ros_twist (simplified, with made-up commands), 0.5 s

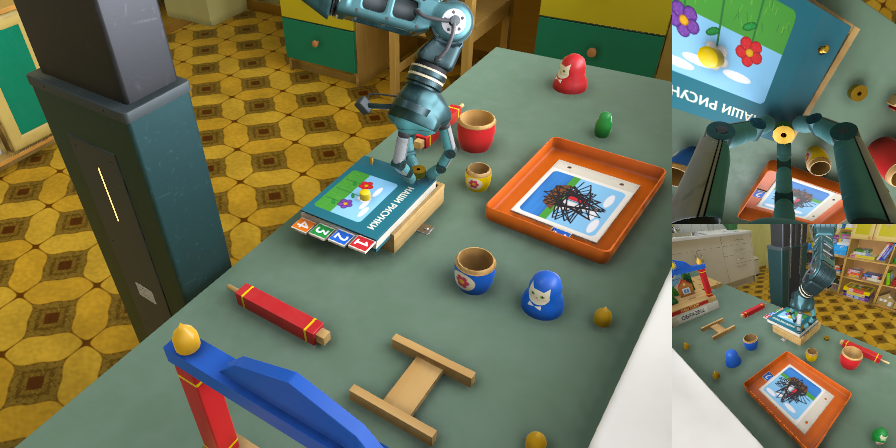R 213 -311 73, 1 1 -100, 100 -9 1, 26, tips 0 -21 152, 18 10 151, -19 11 152. Base. Camera -541 -765 670, 59 51 -63, 61 -79 -7

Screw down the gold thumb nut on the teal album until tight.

twist: {linear: {x: -0.002, y: 0.000, z: 0.001}, angular: {x: 0.00, y: 0.00, z: 2.09}}
gripper: {position: 0.034}
thumb: {thumb_x: 0.000, thumb_y: -0.005, thumb_z: 0.001}
index: {index_x: 0.005, index_y: 0.003, index_z: 0.001}
middle: {middle_x: -0.003, middle_y: 0.002, middle_z: 0.000}
cmd_vel: {linear: {x: 0.000, y: 0.000}, angular: {z: 0.000}}
